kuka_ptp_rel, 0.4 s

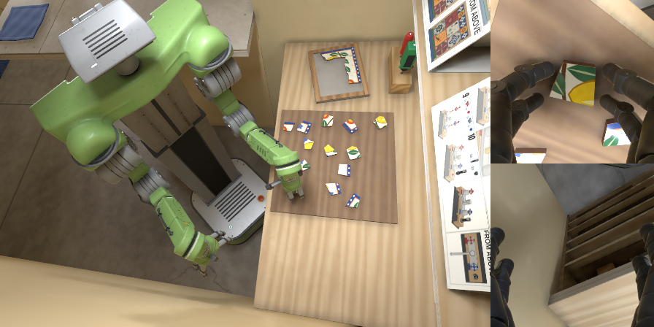R joints 0 -48 94 70 111 158 10, 392 -201 972, 0 0 -100, -19 98 0, 126, tips 18 -74 147, 18 74 147, -18 74 147, -18 -74 147. L joints -4 -35 68 83 113 155 98, 395 175 911, 0 0 -100, -94 34 0, 45, tips 19 36 146, 18 -25 147, -18 -38 147, -18 38 146. Torso joints 739. Base. Camera 690 -50 2050, -40 13 -91, 66 73 -18

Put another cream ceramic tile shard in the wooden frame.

R: PTP_REL {A1 0.00, A2 0.05, A3 -0.17, A4 0.10, A5 0.06, A6 -0.07, A7 0.06}
L: PTP_REL {A1 0.05, A2 1.05, A3 -2.81, A4 1.17, A5 1.44, A6 -1.66, A7 1.40}
L: GRIP(45.2)
